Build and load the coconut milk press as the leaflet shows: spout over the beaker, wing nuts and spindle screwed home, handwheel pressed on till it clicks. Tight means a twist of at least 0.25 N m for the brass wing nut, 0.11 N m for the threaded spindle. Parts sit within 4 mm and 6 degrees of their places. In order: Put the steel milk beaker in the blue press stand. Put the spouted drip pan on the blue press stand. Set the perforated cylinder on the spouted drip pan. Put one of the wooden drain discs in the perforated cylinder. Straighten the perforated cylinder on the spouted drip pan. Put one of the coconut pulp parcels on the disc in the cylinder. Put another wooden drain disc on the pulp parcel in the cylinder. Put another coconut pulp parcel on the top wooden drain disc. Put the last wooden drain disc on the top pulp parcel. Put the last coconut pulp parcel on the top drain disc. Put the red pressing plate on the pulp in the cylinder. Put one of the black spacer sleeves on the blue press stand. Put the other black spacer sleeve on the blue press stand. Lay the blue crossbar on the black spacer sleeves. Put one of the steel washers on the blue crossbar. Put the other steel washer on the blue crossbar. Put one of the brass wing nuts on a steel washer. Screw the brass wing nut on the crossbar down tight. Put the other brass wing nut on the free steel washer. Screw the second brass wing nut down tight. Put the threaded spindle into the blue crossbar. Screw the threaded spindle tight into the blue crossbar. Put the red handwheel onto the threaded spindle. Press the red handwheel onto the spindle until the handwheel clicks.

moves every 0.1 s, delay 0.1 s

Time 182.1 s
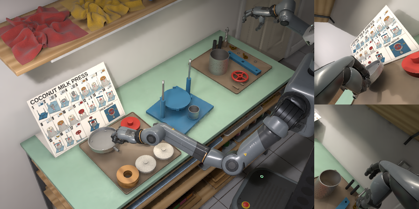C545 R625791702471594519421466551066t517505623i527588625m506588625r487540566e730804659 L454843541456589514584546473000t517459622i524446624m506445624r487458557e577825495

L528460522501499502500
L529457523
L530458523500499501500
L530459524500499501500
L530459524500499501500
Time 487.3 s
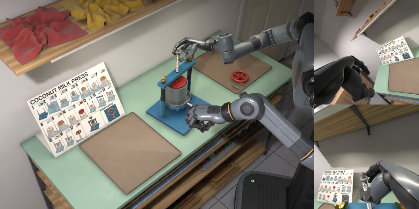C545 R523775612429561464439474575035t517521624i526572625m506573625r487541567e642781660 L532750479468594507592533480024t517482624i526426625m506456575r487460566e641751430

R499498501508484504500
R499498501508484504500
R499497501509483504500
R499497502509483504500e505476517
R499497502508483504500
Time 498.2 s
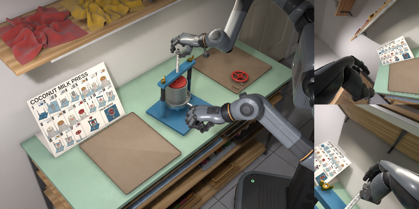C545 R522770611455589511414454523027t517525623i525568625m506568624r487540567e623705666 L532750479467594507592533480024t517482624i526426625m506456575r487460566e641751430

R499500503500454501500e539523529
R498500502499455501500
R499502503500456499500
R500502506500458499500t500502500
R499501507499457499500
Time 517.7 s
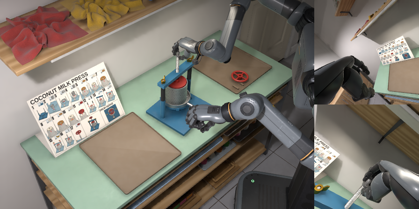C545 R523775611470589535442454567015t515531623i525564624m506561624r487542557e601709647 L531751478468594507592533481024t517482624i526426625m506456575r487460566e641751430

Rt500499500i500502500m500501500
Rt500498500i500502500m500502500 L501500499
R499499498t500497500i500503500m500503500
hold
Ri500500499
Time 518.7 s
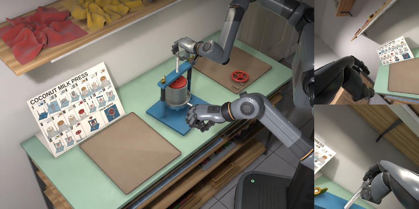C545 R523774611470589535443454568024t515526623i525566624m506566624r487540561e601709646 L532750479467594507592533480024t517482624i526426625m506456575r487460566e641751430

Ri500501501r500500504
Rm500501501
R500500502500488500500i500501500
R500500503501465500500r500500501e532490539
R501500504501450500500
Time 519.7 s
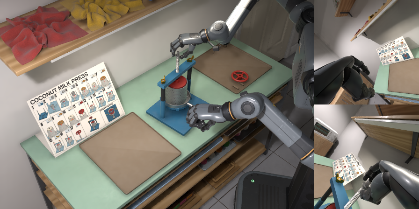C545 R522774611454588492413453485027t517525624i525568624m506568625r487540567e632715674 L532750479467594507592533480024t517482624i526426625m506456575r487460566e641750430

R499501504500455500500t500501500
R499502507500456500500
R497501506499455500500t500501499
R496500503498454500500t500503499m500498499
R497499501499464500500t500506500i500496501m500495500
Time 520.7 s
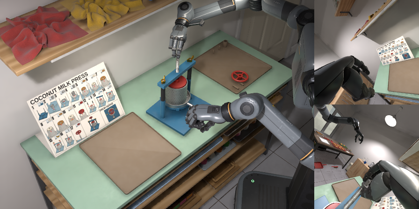C545 R522774612486588454474452416018t516529624i525565625m506563624r487540567e617733667 L532750479467594507592533480024t517482624i526426625m506456575r487460566e641750430

R504499498500542500500t501510498r500500497
R505499497500542500500t501510498i500494499m500497499
R503499496500540500500t503511497i499493498m500497499r500501498
R501498494499539501500t504511497i499491498m500496499r500501498
R500498494499540501500t504513497m500496499e492460490
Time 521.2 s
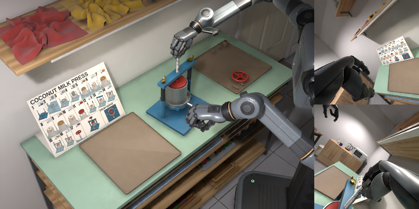C545 R522775612462588473427453450015t515531623i525564625m506561624r487540564e634724677 L532750479467594507592533480024t517482624i526426625m506456575r487460566e641750430

R500498495500541500500t504515496r500500498e481470485
R501500495501544499500t505518495r500500498e468479478
R500500494501546499500i499493497m500496498r500500498e455480467
R498500494501548499500t506519494i499492497r500501498e446485456
R497499495502552499500t505516495r500501497e440491441
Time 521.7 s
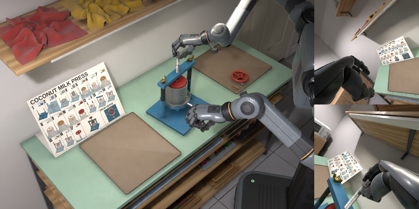C545 R523775611454589506413454517014t515531623i525563625m506559624r487541561e622710668 L532750479467594507592533480024t517482624i526426625m506456575r487460566e641751430

R497499494502551500500t504511497i500495498m500498499r500500498e445501438
R497499495502534500500t500503500i500498500m500499500r500499501e465504456
R498499497501510500500t500499500i500501500m500501500
R499498500500479500500t500498500i500501500m500501500
R499499502500456500500t501498500i500502500m500502500
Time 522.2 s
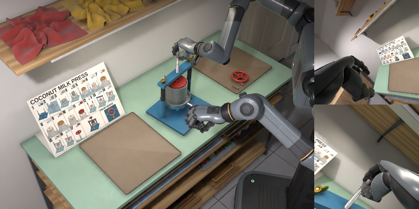C545 R523775611468589533438454564017t514529624i525564625m506561624r487541560e605708650 L532750479468594507592533480024t517482624i526426625m506456575r487460566e641750430

R501499503500447500500t501498500i500503500m500502500
R501500503499447500500t501497500i500504500m500504500e558513552
R500501503500450500500e553525543
R499500504500453501500
R498500503499454501500t501500500m500502500r500500503
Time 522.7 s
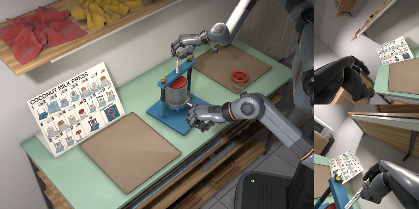C545 R523775610454589495412453491026t515525624i525568625m506565624r487541560e631714674 L532750479467594507592533480024t517482624i526426625m506456575r487460566e641751430

R498501504500456500500t501501500m500502500r500499505
R498503506501456499500
R497502507500455499500
R496501504498453500500i500499500r500500501
R496499502498458500500t500505500i500495500m500497501r500500502
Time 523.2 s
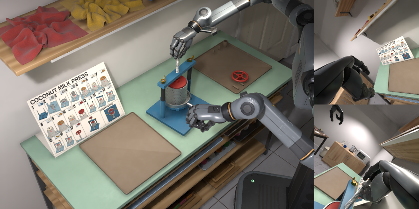C545 R522775612472588463446453430026t516525624i525569625m506567624r487540565e626732673 L532750479467594507592533480024t517482624i526426625m506456575r487460566e641751430

R498499500499474500500t500506500m500496501
R499498500500489500500i499494500m500496500
R501499500500494500500t501504499i500498499m500498499
R502499500500503500500t501507498i500497499m500498499r500500499
R502500499500522500500t502511497i500494498m500496498r500500497
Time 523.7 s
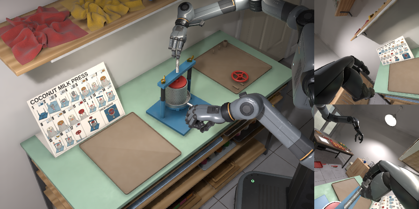C545 R522775612486588454473452416018t516529624i525564625m506563624r487540567e618734668 L532750479467594507592533480024t517482624i526426625m506456575r487460566e641751430

R503500498500538500500t502511497m500496499
R504499497499542500500t502511497i499493498m500496499r500500497
R503499497500538501500t502512497i499492498r500501498
R501499496500535501500t503512497m500497499r500501498
R500498494499536501500t504513497i499491498m500496499e501457496
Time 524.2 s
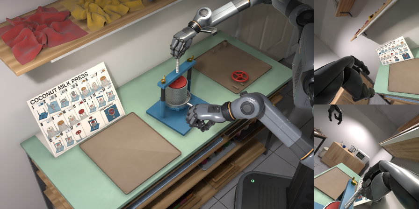C545 R522775611462588473428453449015t515531623i525564625m506560624r487541563e634724677 L532750479467594507592533480024t517482624i526426625m506456575r487460566e641750430

R500498495499538501500t504515496m500496498r500500499
R500499496500540500500t505518495r500500499
R500500495501543499500m500496498r500501498e465478475
R499500495501546499500t506519494i499492497r500501498e453479464
R498500495501549499500t506519494m500495498r500501497e445483452
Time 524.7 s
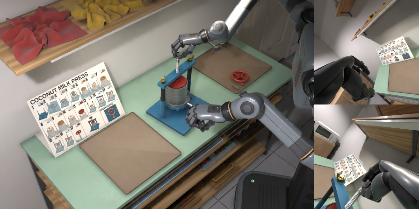C545 R523775611454589504412454512014t514530623i525563625m506560623r487542561e620708666 L532750479467594507592533480024t517482624i526426625m506456575r487460566e641750430

R497499495501553499500t506517495m500496498e441492439
R497499495502548500500t503510498i500495499m500497499r500500499e450503441
R498499495502530500500t500502500i500499500m500499500r500500501
R498499498501504500500t500499500i500501500m500501500r500500502
R499498502500473500500t500498500i500501500m500501500 L501499503
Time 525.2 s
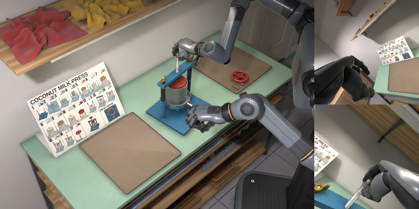C545 R523776611469589535441454566015t514531623i525564625m506561624r487542559e602708646 L532750478468594507592533481024t517482624i526426625m506456575r487460566e641751430

R500498503500453500500t501498500i500502500m500502500e544489549 L502499502
R501500503500447500500t501499499i500503500m500502499
R501501502499447500500t500498499i500504500m500504499e557517552
R500501503500451500500t500498499m500503500e551530543
R498500505500454501500
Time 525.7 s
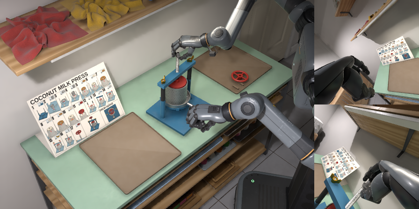C545 R523775610454589501411454503024t515526623i525567625m506564623r487542560e627712671 L532750479467594507592533480024t517482624i526426625m506456575r487460566e641751430

R498500504500455501500t501500501m500502501r500499503 L499500499
R499502504500458500500
R499503506500460499500
R497502507499459499500t500501500
R496500504499455500500r500500501
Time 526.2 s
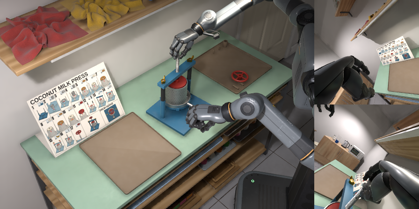C545 R522775611464588471431453445026t516525624i525569625m506567624r487541563e633727676 L532750479467594507592533480024t517482624i526426625m506456575r487460566e641751430

R496500502499458500500t501506500i500495500m500497501r500499504
R498499500499473500500i499494500m500496501
R499499500499488500500t501506500i499494500m500495500
R501499500500494500500t501506498i500497499m500498499
R501499500500501500500t501508497i500497498m500498498r500500498
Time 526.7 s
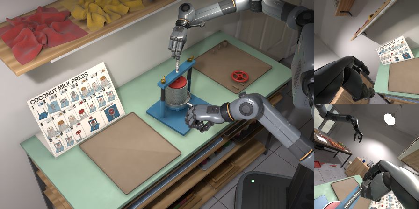C545 R522775612485588454471452417019t516529624i525564625m506563625r487540567e618735668 L531750479468594507592533480024t517482624i526426625m506456575r487460566e641751430

R501500499500520500500t501511497i499494498m500496498r500500497
R503500498500537500500t502512498i499493499
R505499498500540500500t501512498i499493499m500496500r500500497
R503499497500535500500t503512497i499491498m500497499r500500497
R501499496500531500500m500495498r500500497
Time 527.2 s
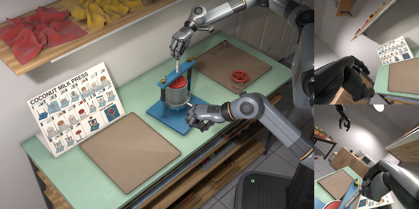C545 R522776612467588467437453439014t515532624i525565625m506560624r487540563e633729676 L532750479467594507592533480024t517482624i526426625m506456575r487460566e641751430

R501498495499530501500t504513496r500500497
R501498494499532501500t505515496r500500497e493458491
R501498495499536501500t505514497m500497499
R501499495501538500500t506513497i500495498m500498499r500501498
R500499494501542499500t505511497m500499499e463482474
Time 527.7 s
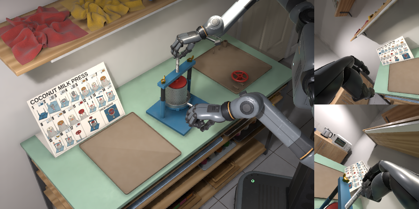C545 R522776612453588490413452487014t514530624i525563625m506559623r487540559e629712672 L532750479468594507592533480024t517482624i526426625m506456575r487460566e641750430

R499500494501546499500t505508498i500496499m500501500r500501499e451486463
R498500494501549499500t505507498i500497499r500501500e444495453
R497499494502554499500t505508498i500495499e441504442
R497499494502545499500t502504499i500498499e453510448
R498499494502525500500t499501500i500501500r500499500e474507467
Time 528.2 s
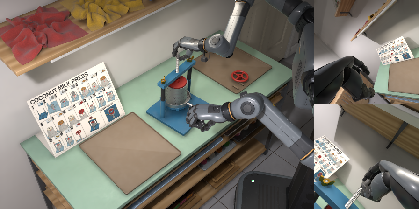C545 R523776612463589526429454554016t516529624i525563625m506560623r487542558e607710654 L532750479467594507592533480024t517482624i526426625m506456575r487460566e641750430

R499499497501509500500t499499500
Rt500498500i500501500m500500499 L501499503
Rt500498500i500502500m500501499 L502499501
R499500498500500500500t500497500i500503500m500503500
Rt501497500i500503500m500506501r500500503
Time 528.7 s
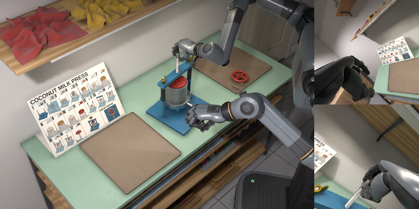C545 R523776611470589536443453568020t515527624i525566625m506562623r487541558e600712646 L532750479467594507592533480024t517482624i526426625m506456575r487460566e641750430

Rr500499505
Rt501499500m500504501r500499506
Rt501500500r500500505
Rr500500504
hold
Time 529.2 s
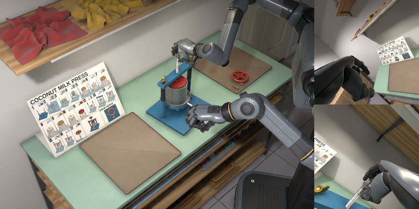C545 R523776611470589536443454568027t516525624i525568625m506568625r487540565e600712646 L532750479467594507592533480024t517482624i526426625m506456575r487460566e641750430

hold
R500499502500477500500
R500499504499454500500e544486550
R504499507499447501500e557492557 L501498503
R505500506499447500500e560511554
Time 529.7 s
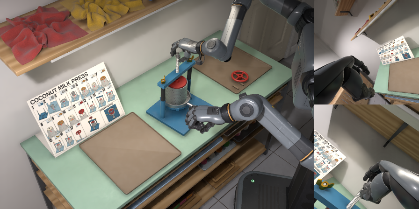C545 R522776610458589520420454539027t517525624i525568625m506568625r487540566e615708662 L531751478468594507592533481024t517482624i526426625m506456575r487460566e641750430

R502500504500451500500t500501500e553519542 L501499501
R499500503500453501500e541518528
R498500501499455501500 L498502497
R499501503500457499500
R499502506500459499500
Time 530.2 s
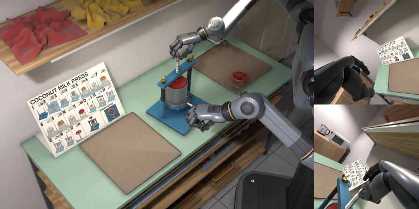C545 R522775610455588484417453472028t516524624i525568625m506568625r487540566e632717675 L532750479467594507592533480024t517482624i526426625m506456575r487460566e641750430

R498501507499459500500
R497501506499457500500
R496500502499456500500t500504500i500496500m500497500
R497499500499468500500t500506500i499493500m500495500
R499499499499485500500t500506500m500495500
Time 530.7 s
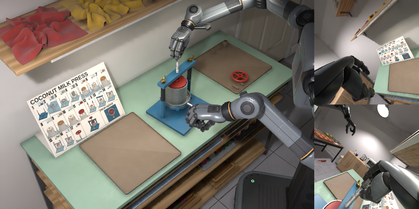C545 R522776611482588456466452419023t517527624i525566625m506567625r487540566e619735669 L532750479467594507592533480024t517482624i526426625m506456575r487460566e641750430

R501499500500493500500t500504499i500497499m500499499
R502499500t501509497i500497498m500498498r500500499
R501500499500514500500t502512497i499494498m500496499r500500498
R502500498500534500500t502512497i499493498m500495499r500500497
R504499498500541500500i499492498r500500497
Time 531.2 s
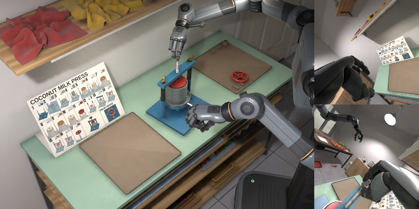C545 R522776612480588457461453421016t517530623i525563625m506561623r487540565e625734672 L531750479468594507592533480024t517482624i526426625m506456575r487460566e641750430

R504499497499537500500t502512497i499491498m500497499r500500497
R502499497499533500500t503513497r500501498
R501499495500531500500t504514496i499490497m500496498r500501498
R501498495499532501500t505515496e496455493
R501498495499535501500t506517495m500496498r500501498e488463488
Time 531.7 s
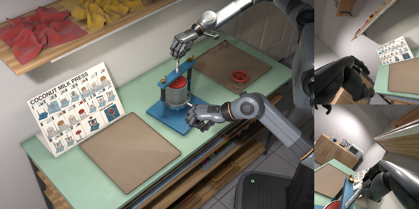C545 R522776611459588478420453462014t514530623i525562625m506559623r487541561e633718675 L532750479467594507592533480024t517482624i526426625m506456575r487460566e641750430

R501498496501538500500r500501498
R500499495501541499500t507520494i499491497r500501498
R500499495501546499500t506519494r500501498e454486466
R499499495501549500500t506518495r500501498e445490454
R497499495502553500500e441499443
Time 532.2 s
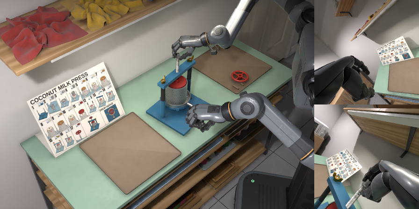C545 R523777612456589512416454528014t515530623i525562625m506559623r487542558e614709662 L532750479467594507592533480024t517482624i526426625m506456575r487460566e641750430

R498498495502548499500t503510497i499494498m500498499
R498499495501530499500t500502500i500499500m500499500r500500501
R499498498501504500500t500499500i500501500m500501500
R500498502500473501500t501498500i500502500m500501500 L502499503
R500498502500453501500t501498500i500502500m500502500e545488549 L502499501
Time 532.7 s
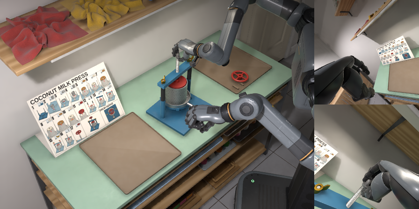C545 R523777611467589532436454562018t514528624i525564625m506561623r486543558e606711653 L531750479468594507592533480024t517482624i526426625m506456575r487460566e641750430

R501500502500447500500t501499500i500503500m500502500
R501501502499447500500t500498500i500504500m500504500e558515550
R500501503499451500500t500498499e551527540
R499500505500454501500
R498500504500455501500t501500500m500501500r500499502
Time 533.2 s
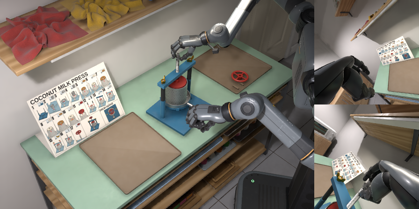C545 R522776610454588492412453488025t515525623i525568625m506565623r486543558e631716674 L532750479467594507592533480024t517482624i526426625m506456575r487460566e641751430

R498501504500456500500m500501500r500498503
R498502506500456499500
R497502506499455499500
R496501504499454500500r500500501
R497499502499462500500t500506500i499494500m500497501r500499505
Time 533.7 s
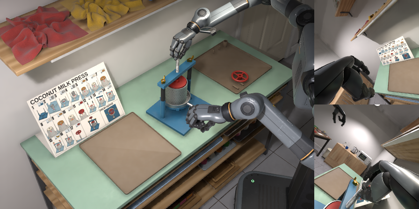C545 R522776611471588464443453432026t516525624i525568625m506566623r487541561e629731675 L532750479467594507592533480024t517482624i526426625m506456575r487460566e641751430

R498498500499478500500r500499505
R500499499499490500500i499494500m500497501
R501499500500495500500t501503499i500497499m500499500
R501500500500507499500t502516495i499492497m500495497r500500499
R501500499500526499500t504527490i499487495m500490495r500500497
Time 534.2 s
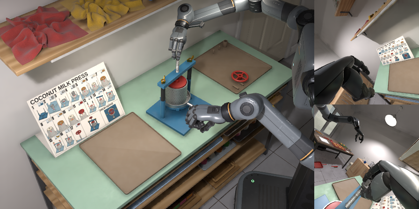C545 R522776611486588454473452416018t516528624i525563625m506563624r487540566e618735668 L532750479467594507592533480024t517482624i526426625m506456575r487460566e641751430

R503499498500540500500t503523492i499489496m500492496
R504499497500543501500i499488496m500495498r500500497
R503498496500540501500t504524492i499486495m500494498r500500497
R502498495499538501500t505526491i499484495m500492497
R501497494499538501500t506527489i499484494m500491496r500500497e496454493
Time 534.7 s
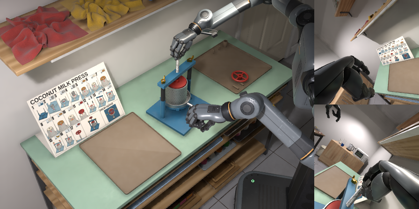C545 R522777611461589474425453453013t514532623i525563624m506559623r487540562e634723676 L532750479467594507592533480024t517482624i526426625m506456575r487460566e641750430

R500497495500539501500t507526490r500500497 L500500499
R500498496501541500500t508524492i499488496m500494497
R500498495501544499500t507520493i499490497m500496498r500501498e461482473
R499498495501546499500t507517494i499491497m500497498e451487463
R498498495501550500500t506515496i499492497m500498499r500501499e443496450
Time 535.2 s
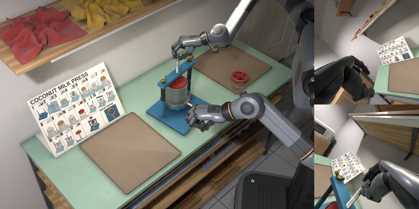C545 R523777612455589507413454519013t515531623i525563625m506559623r487541558e618710665 L532750479467594507592533480024t517482624i526426625m506456575r487460566e641750430

R497498495501554500500t505513497r500501499e442503440
R498498495502541500500t501506499i500496499m500499500e458504449
R498498496502520500500t499501500i500500501m500501500r500499500e480502472
R499498500501491500500t500499500i500501500m500501500r500499501e506495507 L500499502
R500498502500463500500t501499500i500501500m500501500
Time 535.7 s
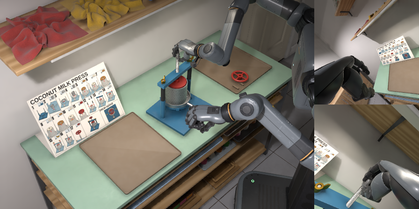C545 R523778611470589535442454567016t514530623i525564625m506560623r487542557e601712647 L531750478468594507592533481024t517482624i526426625m506456575r487460566e641751430

R501499503500449500500t501499499i500502499m500502499e550491552 L502499502
R501500502499446500500t500498499i500504500m500504500e557504552
R500501502499449500500t500498499e555521546 L500500500
R498500503500452501500i500503500m500502500
R498500504500454501500t500499500
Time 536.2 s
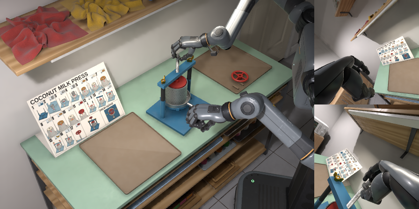C545 R523777611454589497411454498024t515525623i525567625m506564623r487541558e629714673 L532750479467594507592533480024t517482624i526426625m506456575r487460566e641750430

R498501503500455500500m500501501r500500503
R498502505500456499500t500501500m500501501e504547506
R498502507500455499500t501502500 L500500500
R496500505499453500500m500501500r500500503
R496500503499455500500t502501501i500498500m500499501r500499506
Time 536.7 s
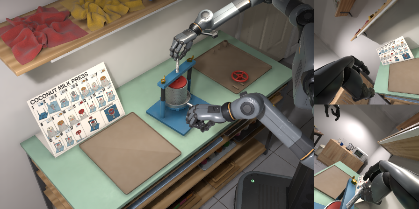C545 R522777611467589467436454438026t515525623i525568625m506566624r487541561e631729676 L532750479467594507592533480024t517482624i526426625m506456575r487460566e641750430

R497499501499468500500t501504501i500495500m500497501
R499499500499484500500
R501499500499493500500t500505500i500495500m500496500
Rt500505498i500499499m500499499
R501500499500514500500t501508498i500498499m500498499r500501498
